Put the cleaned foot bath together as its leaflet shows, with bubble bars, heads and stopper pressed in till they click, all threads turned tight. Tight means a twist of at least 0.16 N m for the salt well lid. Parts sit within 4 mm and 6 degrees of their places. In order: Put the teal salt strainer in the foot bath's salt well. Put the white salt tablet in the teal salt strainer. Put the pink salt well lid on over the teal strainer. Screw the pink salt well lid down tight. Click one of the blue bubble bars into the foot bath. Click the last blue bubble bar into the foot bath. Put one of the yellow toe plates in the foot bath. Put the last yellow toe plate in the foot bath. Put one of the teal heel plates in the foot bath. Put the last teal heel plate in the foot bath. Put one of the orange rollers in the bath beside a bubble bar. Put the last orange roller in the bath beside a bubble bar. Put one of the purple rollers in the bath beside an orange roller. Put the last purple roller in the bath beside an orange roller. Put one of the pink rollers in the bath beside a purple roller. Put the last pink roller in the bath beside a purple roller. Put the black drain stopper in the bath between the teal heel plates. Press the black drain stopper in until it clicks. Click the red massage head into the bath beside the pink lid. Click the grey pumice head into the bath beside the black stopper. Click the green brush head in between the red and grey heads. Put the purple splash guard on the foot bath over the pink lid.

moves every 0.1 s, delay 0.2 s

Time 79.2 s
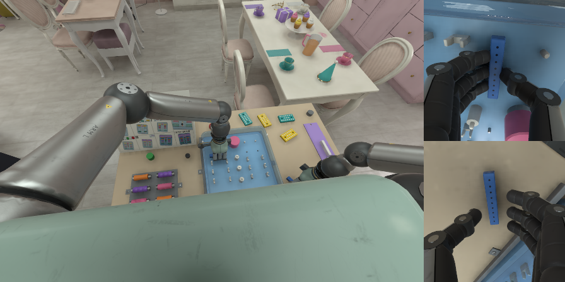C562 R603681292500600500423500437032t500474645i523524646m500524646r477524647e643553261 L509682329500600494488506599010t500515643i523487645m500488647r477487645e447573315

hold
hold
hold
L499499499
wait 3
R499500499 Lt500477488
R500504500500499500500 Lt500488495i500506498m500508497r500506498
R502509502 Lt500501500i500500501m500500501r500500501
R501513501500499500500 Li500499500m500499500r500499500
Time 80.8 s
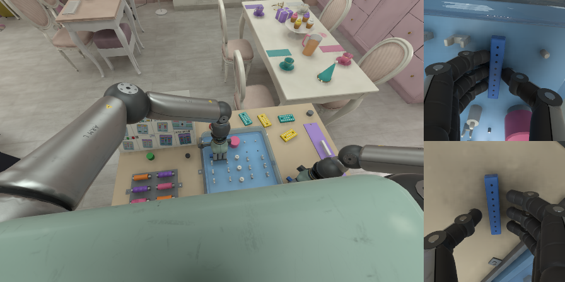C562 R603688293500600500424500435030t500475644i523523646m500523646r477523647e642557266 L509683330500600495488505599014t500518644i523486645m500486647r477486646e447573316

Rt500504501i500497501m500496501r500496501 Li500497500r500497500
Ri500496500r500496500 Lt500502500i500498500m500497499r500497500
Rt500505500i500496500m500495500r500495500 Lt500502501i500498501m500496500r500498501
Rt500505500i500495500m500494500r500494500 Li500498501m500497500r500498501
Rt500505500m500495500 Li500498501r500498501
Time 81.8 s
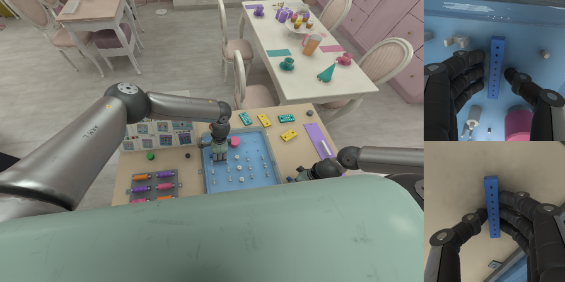C562 R603689293500600500424500435013t500483646i523514647m500514647r477513647e642557267 L509683330500600495488505599025t500522645i523480646m500479647r477480647e448573316

Rt500529484i500486493m500484493r500484493
R499498499i500486494 L499497499
R499490499t500527485 L499489499
R498480500500499500500 L498479499t500501500i500499500m500499500r500498500
R496470501500495500500 L494469498500498499500t500505500i500495500m500495500r500495500
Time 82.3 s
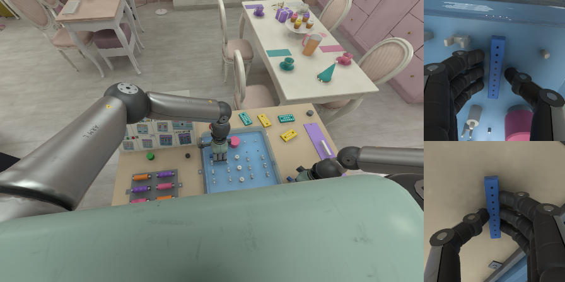C562 R603689293500600500424500435010t500485644i523513646m500513646r477512647e642557266 L509682330500600495488505599026t500522645i523479646m500479647r477480647e447573316

R494462504500491500500 L488464496500497500500t500508500i500492500m500492500r500492500
R487458510500488500500 L477466494501495500500t500511500i500490500m500490500r500490500
R480459515500486500500 L468470492501494500500t500512500i500489500m500489500r500489500
R473464521500484500500 L460476491500493500500t500512500i500488500m500488500r500488500
R469472526500483499500 L457484490500493500500t500512500i500488500m500488500r500488500
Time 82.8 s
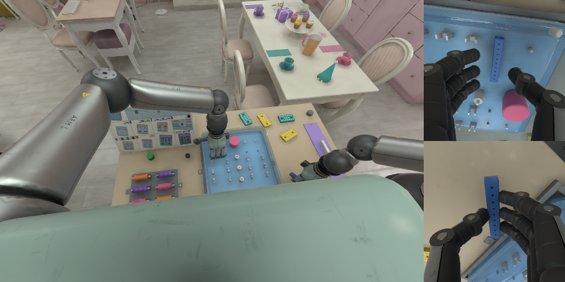C562 R600673296500600500432500427010t500485644i523513646m500513646r477512647e643551260 L503667329501600496483504598039t500529645i523472646m500472647r477472647e437564318

R465480530500481499500 L455489490501492501500t500510500i500491500r500491500
R463486531500481500500 L455492489501492501500e457492489
R462490531500481500500 L454494488501492500500e457492486
R461494531500481500500e476509553 L454496488501492500500e459493483
R461498531500481500500 L454497488500493501500
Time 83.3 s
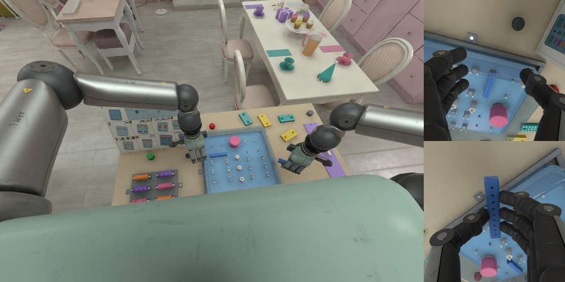C562 R584659310500600500460500408010t500485644i523513646m500513646r477512647e640556275 L481658324501600498469502595069t500544645i523457647m500458647r477457647e413559314

R462502532500482500500 L455497488500494501500
R463511530500483500500 L459498490501494500500
R466519527501484500500 L463498491501495500500
R474527520501487500500 L471498492500497501500
R484531513501490500500 L480499494500498501500
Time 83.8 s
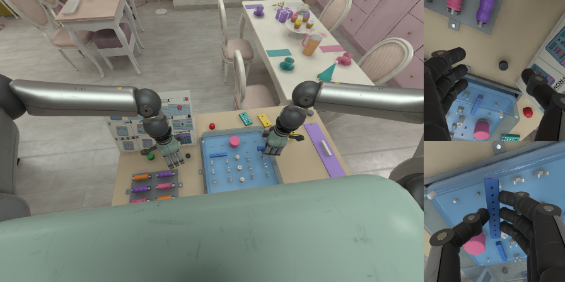C562 R563660329500600499495499400010t500485644i523513646m500513646r477512647e625561301 L456656318501600500457500590070t500545645i523457646m500457647r477457647e390555303

R493528506501493500500 L491499497
R498522501 L498499498
R500512500501499500500
hold
hold
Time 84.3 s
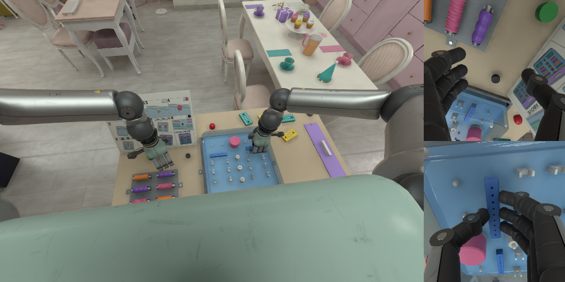C562 R555675335500600500512500401010t500485644i523513646m500513646r477512647e614570310 L447656316500600500454500589070t500545645i523457646m500457647r477457647e383555297

hold
hold
hold
hold
L501500499
hold
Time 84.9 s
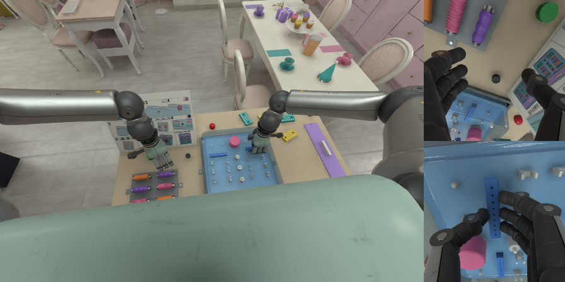C562 R555676336500600500512500401010t500485644i523513646m500513646r477512647e614570309 L447656316500600500454500589070t500545645i523457646m500457647r477457647e383555297

hold
hold
R501505498497499500500t500526486i500485494m500484494
R501510497495498500500
R501510498
R500508499
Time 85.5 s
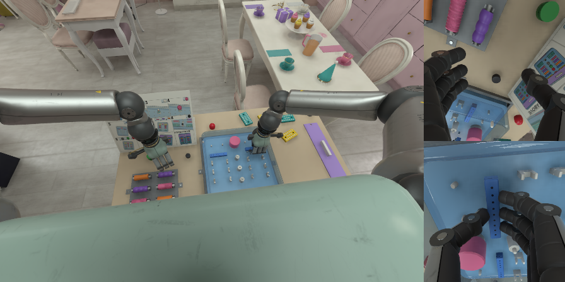C562 R555677335500600497513497401010t500485644i523513646m500513647r477512647e613571310 L447656316500600500454500589070t500545645i523457646m500457647r477457647e383555297

R500506499
R500505499
R500505499
R499505499
R499506499
